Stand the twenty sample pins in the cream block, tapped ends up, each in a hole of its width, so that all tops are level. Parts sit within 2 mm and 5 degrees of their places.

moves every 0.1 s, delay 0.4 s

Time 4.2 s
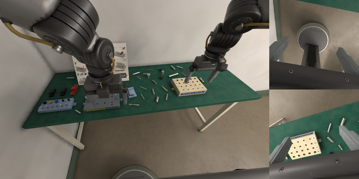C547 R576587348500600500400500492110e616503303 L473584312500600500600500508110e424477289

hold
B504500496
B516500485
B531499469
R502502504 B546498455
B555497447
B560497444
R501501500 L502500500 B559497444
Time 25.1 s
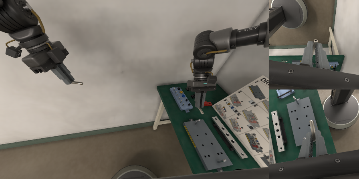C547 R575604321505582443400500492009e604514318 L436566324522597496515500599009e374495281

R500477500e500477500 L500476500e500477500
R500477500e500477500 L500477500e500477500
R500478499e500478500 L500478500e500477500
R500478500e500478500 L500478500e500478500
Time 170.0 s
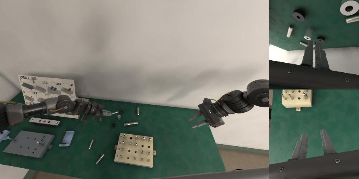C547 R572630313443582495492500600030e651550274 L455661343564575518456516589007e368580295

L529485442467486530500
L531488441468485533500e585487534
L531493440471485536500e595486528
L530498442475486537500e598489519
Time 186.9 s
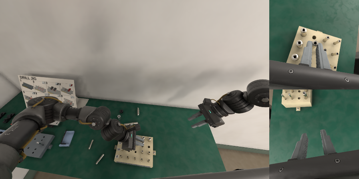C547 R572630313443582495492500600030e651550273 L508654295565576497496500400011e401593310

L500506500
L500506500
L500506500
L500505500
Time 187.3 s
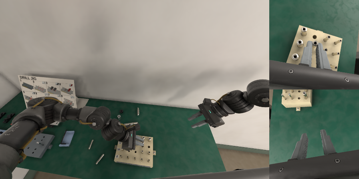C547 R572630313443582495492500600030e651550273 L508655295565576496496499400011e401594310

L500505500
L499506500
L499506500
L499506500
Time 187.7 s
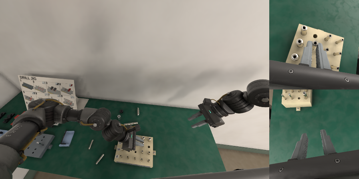C547 R572630313443582495492500600030e651550273 L508657295565576496496499400011e401596309

L500506500
L500506500
L500506500
L499506500
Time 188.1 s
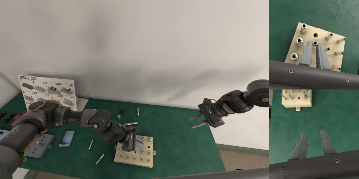C547 R572630313443582495492500600030e651550273 L508660295566575496496499400011e401598308

L499506500
L499505500
L500504500
hold
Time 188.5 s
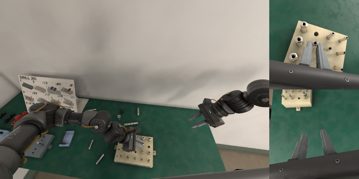C547 R572630313443582495492500600030e651550273 L508662295565576496496499400011e401599307

hold
hold
L499500500500500500510
L499500500500500500507
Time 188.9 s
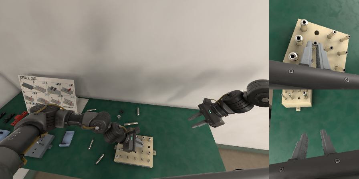C547 R572630313443582495492500600030e651550273 L508664295565575496496499400011e401601306

hold
hold
L498495500
L495485500
L488479504500499501500
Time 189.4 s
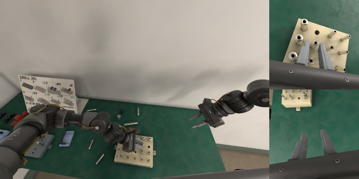C547 R572630313443582495492500600030e651550273 L508664295565576496496499400021e401601306

L481480511499499504500
L469486521498499509500e490463515
L458491530497498515500e493453519
L449496537497497520514
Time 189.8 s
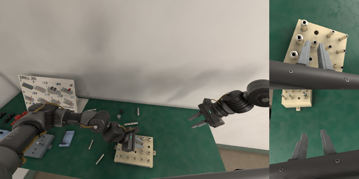C547 R572630313443582495492500600030e651550273 L507661295565576496496499400018e400599306

L446500540497497523500
L445504541497497524500
L445506541497496524500
L445506541498496523500
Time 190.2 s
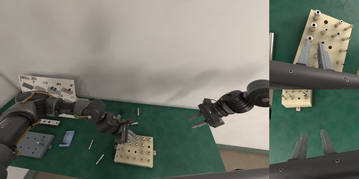C547 R572630313443582495492500600030e651550273 L494656304554584496499496400018e396586311

L445507541499496523500e513474510
L446507540499496522500
L445507541499496522500
L446507541500497521500
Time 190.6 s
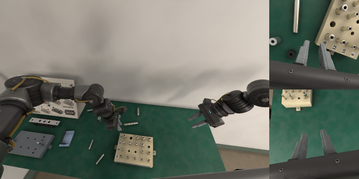C547 R572630313443582495492500600030e651550273 L472657320526596494505493400030e396571317

L446507542500497520500
L447507540500497518500
L447506541501497517500
L450506539501498515500
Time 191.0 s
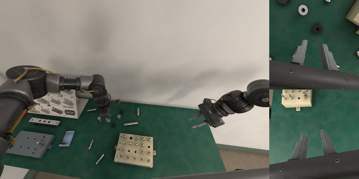C547 R572630313443582495492500600030e651550273 L451659336498600493513494401032e402563320

L453505537501499512500
L462503530501499508500
L472502523
L483502514
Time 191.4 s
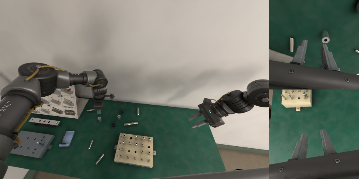C547 R572630313443582495492500600030e651550273 L430662352475597493518497402032e409562322

L492501506
hold
hold
hold
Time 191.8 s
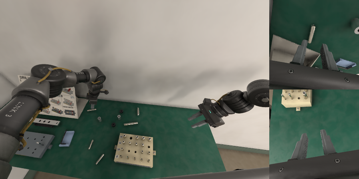C547 R572630313443582495492500600030e651550273 L416663363467594493520499402032e415564323

L494516500501500500492
L488531499
L486538497
L489531498
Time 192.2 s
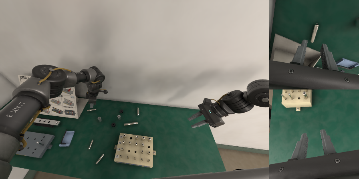C547 R572630313443582495492500600030e651550273 L415663364466594493519500402032e416565323

L492522498
L495513499
L498507500
L499503500500500500476
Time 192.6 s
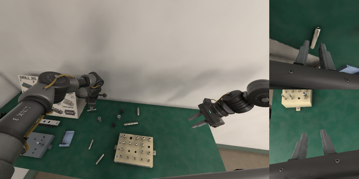C547 R572630313443582495492500600030e651550273 L411674363466594493519500402024e416572322

hold
hold
L500500500
hold
